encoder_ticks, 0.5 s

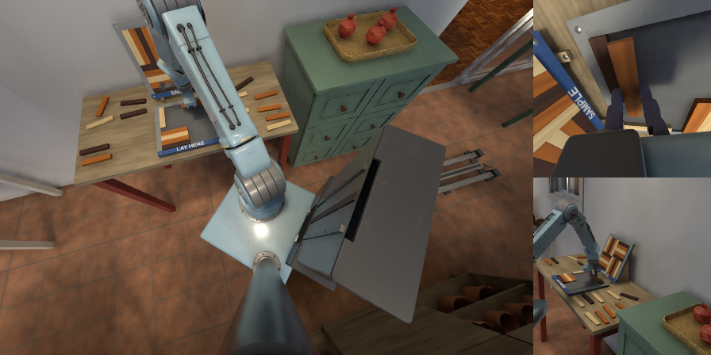R joints 30 45 6 100 -26 30 117, 562 -255 61, 13 -13 -98, -70 69 -18, 22. Torso joints 484. Camera -33 135 685, 17 -32 -93, -88 -48 0
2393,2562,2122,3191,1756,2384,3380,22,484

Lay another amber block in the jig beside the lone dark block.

2389,2596,2109,3180,1762,2349,3389,0,484
